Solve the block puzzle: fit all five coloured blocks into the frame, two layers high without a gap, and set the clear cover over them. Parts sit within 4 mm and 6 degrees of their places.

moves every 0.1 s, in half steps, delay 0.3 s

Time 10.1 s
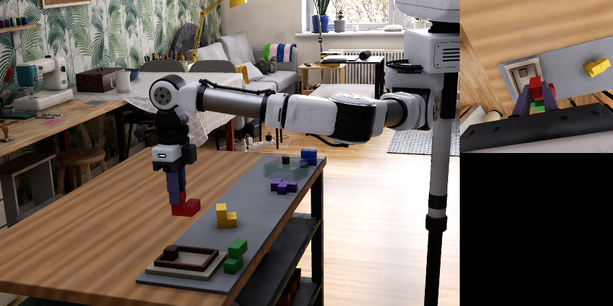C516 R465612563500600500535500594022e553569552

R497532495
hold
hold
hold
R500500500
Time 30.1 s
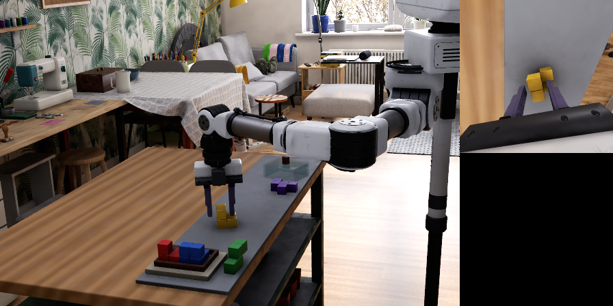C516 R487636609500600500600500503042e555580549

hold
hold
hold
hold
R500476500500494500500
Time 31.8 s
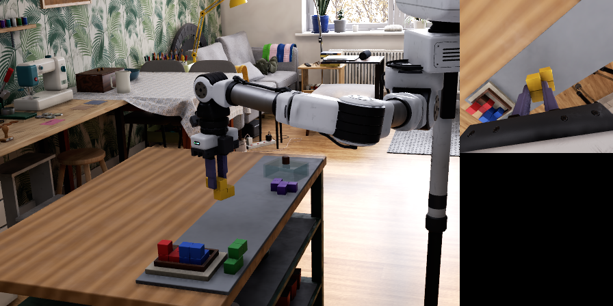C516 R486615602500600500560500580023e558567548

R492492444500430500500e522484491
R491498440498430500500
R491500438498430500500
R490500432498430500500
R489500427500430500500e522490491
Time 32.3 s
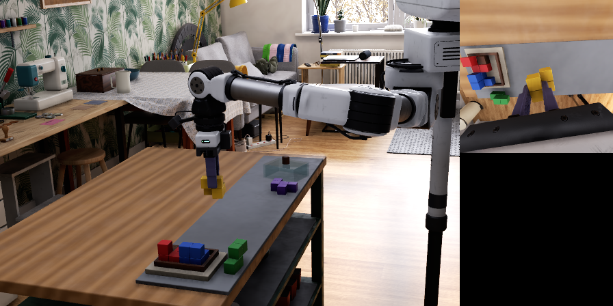C516 R484611588500600500498500600023e564563546

R489502424500430500500
R489504424498430500500
R490510432498430500500
R489512440498430500500e509498497
R491514452500432500500e509498497
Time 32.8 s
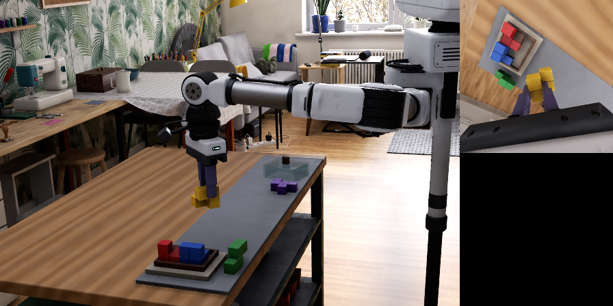C516 R482611572500600500445500584023e568562544

R494516463500436500500e504498499
R498524475498454500500
R498532484498476500500
R499524492
R501510496500498502500
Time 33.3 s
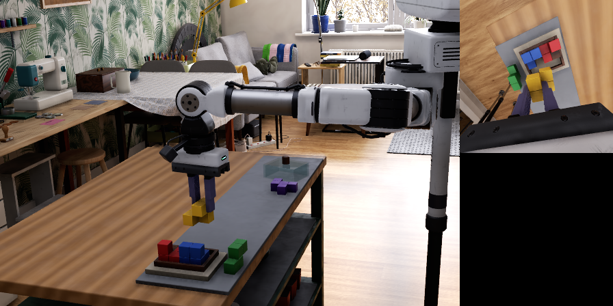C516 R480615559500600501408500540023e569562543

hold
R500498500500500500500
hold
hold
hold
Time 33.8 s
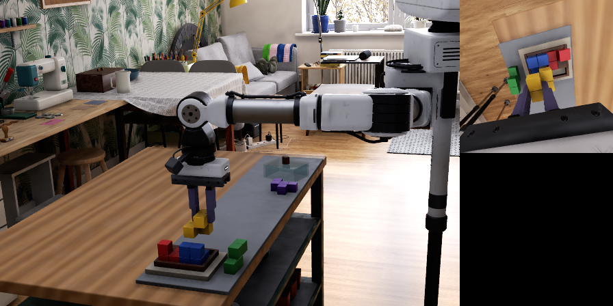C516 R480619557500600500406500534023e569564543

R500504500
R498508500
R498514500
R500514500
R500516498
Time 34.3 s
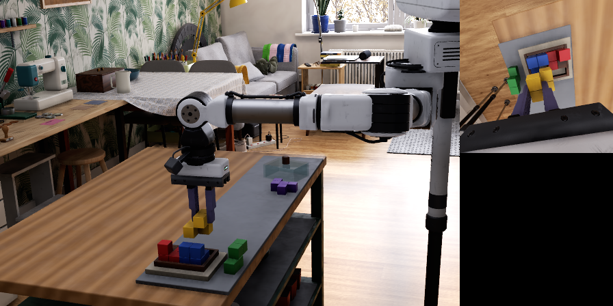C516 R480619557500600500406500534023e569564543

R500514498
R498516500
R500516500
R500520500
R500524500
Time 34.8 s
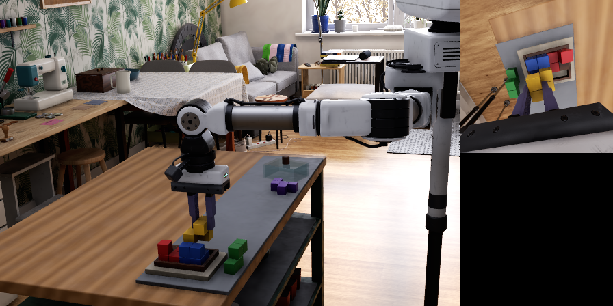C516 R480623557500600500406500534023e569566543

R498524500
R496522497
R496516497
R496514499e500504500
R500516502e504500499
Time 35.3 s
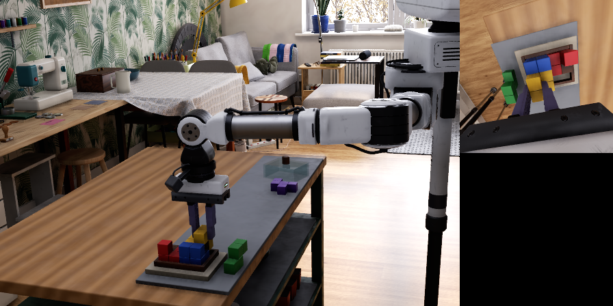C516 R479629556500600500406500534023e568569542

R502518502
R502514502
R502508500
hold
hold
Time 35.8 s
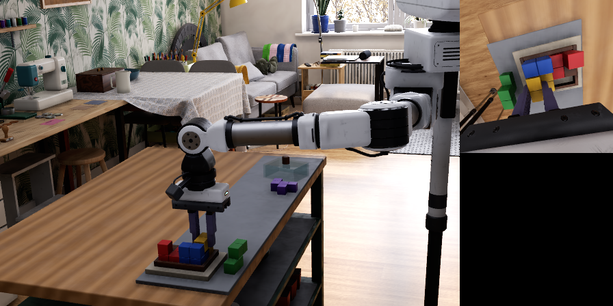C516 R479633557500600500406500534023e568571542

R500502500500502498510
R500502500500502498508
hold
hold
hold
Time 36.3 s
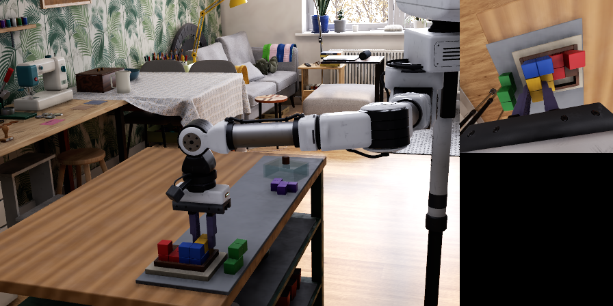C516 R479633557500600500406500535023e568571542

hold
hold
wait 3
R500488500
R500466500
R513446496
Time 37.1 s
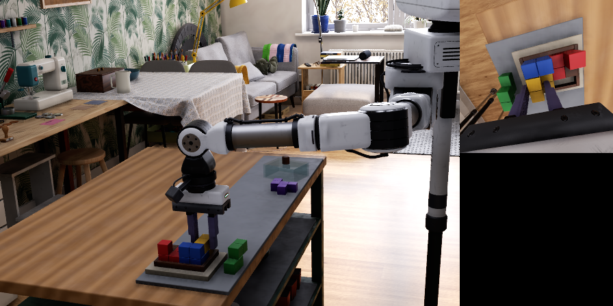C516 R480633557500600500406500535031e568571542

R540438488500504502500
R564456481502508500500e568472478
R576486477502508500500
R564518481500506500500
R540536490
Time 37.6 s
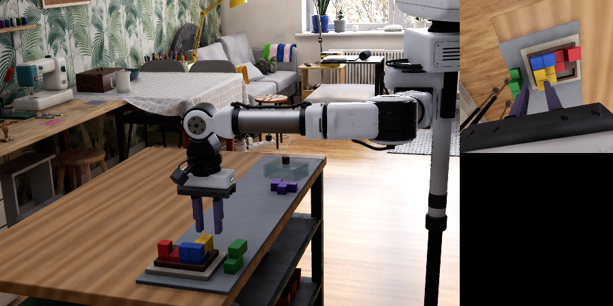C516 R488622554500600500408500538031e576566540

R517534496500502498511
hold
hold
hold
hold
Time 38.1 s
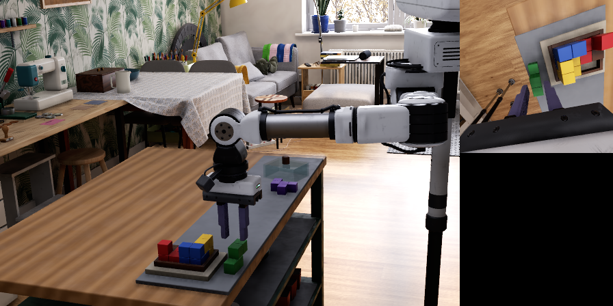C516 R496628552500600500408500540031e585568537

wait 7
R500518498
R501536496500502500500
R501546496e500518498
R500540498
R500524500
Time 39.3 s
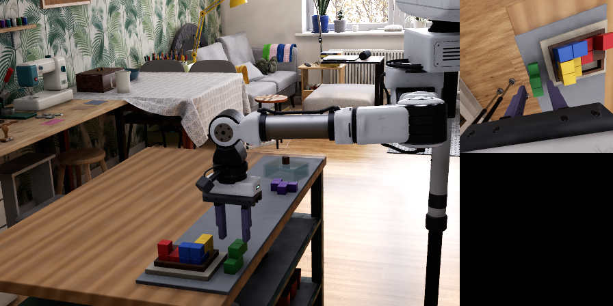C516 R496629552500600500408500540042e584570537

hold
hold
R500500500500500500471
hold
hold
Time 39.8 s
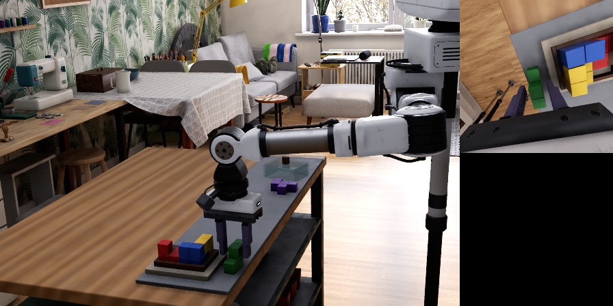C516 R495636552500600500409500541042e584572536

hold
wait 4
R500474500
R500446500500502500500
R500422500500514500500e501462504
R498420500500528500500e499460506
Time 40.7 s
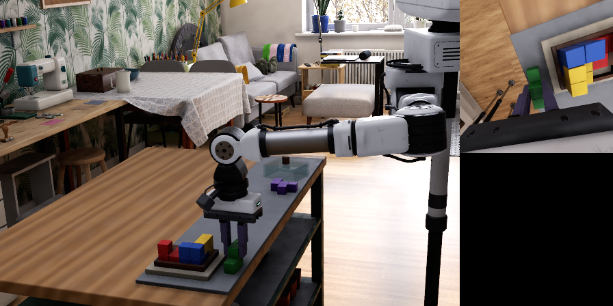C516 R495636552500600500409500541023e584571537

R492430501500546500500e493466507
R485446504500558500500
R478460509502564500500
R472466512500566500500
R463474517500566500500e464496513
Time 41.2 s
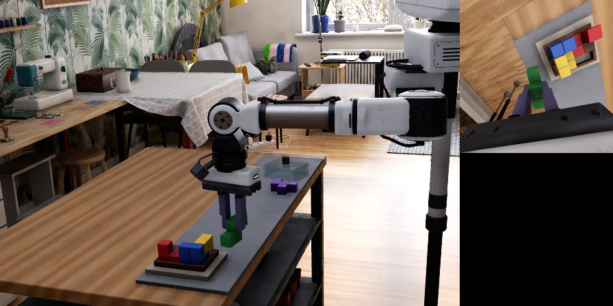C516 R494617552500600500424500565023e583563538

R457480520500568502500e455496515
R446490524500568500500e448500520
R440496525500566500500e438506525
R435504529500566500500e435508529
R437508527500566502500e441510527
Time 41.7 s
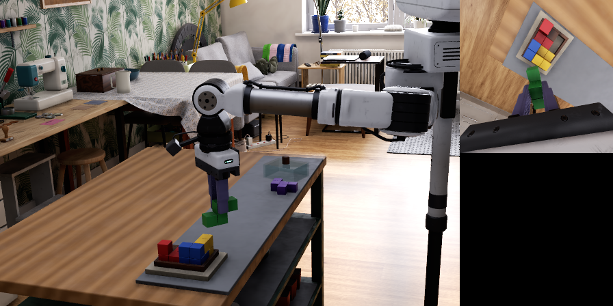C516 R486611556500600500467500594023e573563541

R448514522500564502500e450512525
R461518516500558502500e463514519
R474528512500538500500
R485534508500518500500
R493526505
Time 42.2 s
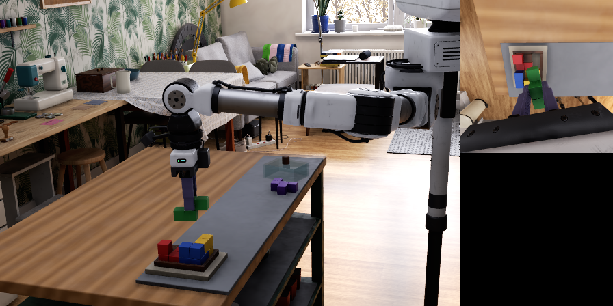C516 R472613562500600500522500597023e559566548

R498512502
hold
hold
hold
hold
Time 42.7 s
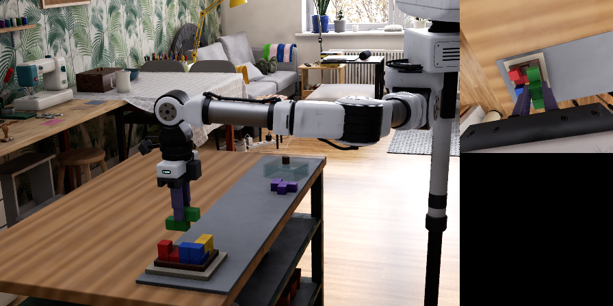C516 R469618563500600500534500594023e557569548

hold
R500502500
R500508500500498500500
R502516500
R502522500
R500526500
R500528500
R500528500
R500526500
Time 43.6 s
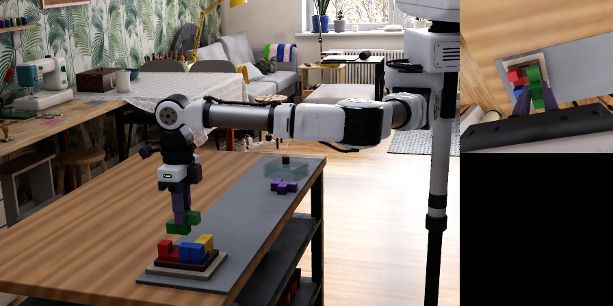C516 R469622563500600500534500594023e557571548

R503522496e507504497
R503520492
R503514492
R502512498
R500516502
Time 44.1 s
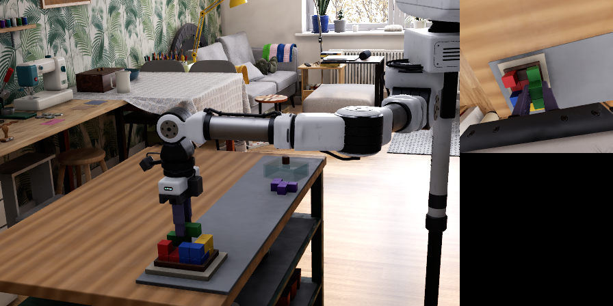C516 R469629563500600500534500594023e558573547

R499518504
R500514502
R500508500
hold
hold
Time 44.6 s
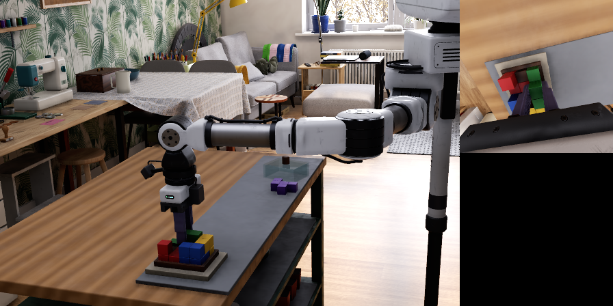C516 R469632563500600500533500594023e558576547

hold
R500500502500500500510
R500500502500500500508
hold
R500500500
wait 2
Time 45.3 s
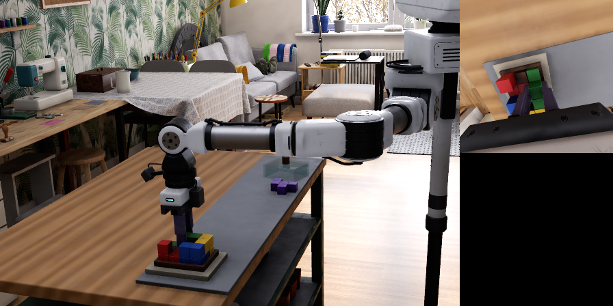C516 R469633563500600500533500594024e558576547

R500486500
R500460500500502500500
R505444509500512500500
R514448524500526500500e509470497
R529462549500536500500e515478492
R545474576500538500500e522480489
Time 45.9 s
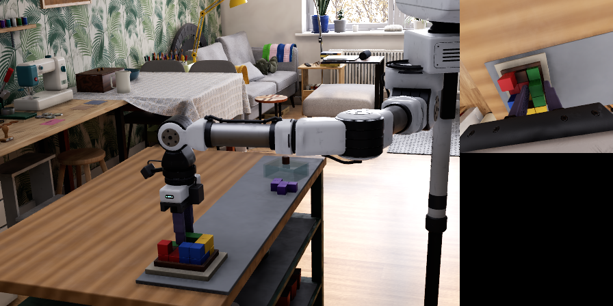C516 R469626563500600500536500593031e558573547

R556486596502538500540e520494489
R559494602502538500540e515494492
R561496606502538498540
R561498606500540498540
R561498604500542500540
